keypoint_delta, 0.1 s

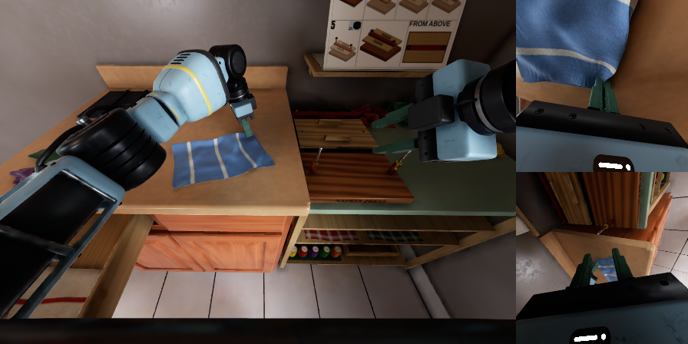R 223 190 252, -20 77 60, -1 61 -79, 37. L -34 340 474, 19 98 2, -32 5 94, 2. Base. Head 0 49. Camera 1258, 0 75 66, 100 0 0

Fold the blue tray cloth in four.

R500500500 L483500507499500499499500508 E501500
